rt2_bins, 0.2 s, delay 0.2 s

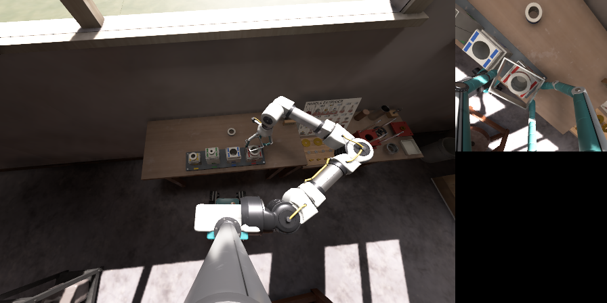R 447 -202 191, 0 0 -100, 33 -94 0, 80, tips 0 -87 197, 24 14 198, -20 14 198. Base. Camera 44 -9 1063, 36 1 -93, 1 -100 -1

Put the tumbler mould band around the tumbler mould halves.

0 120 158 124 128 128 115 161 128 128 128 128 128 128 128 128 128 128 128 128
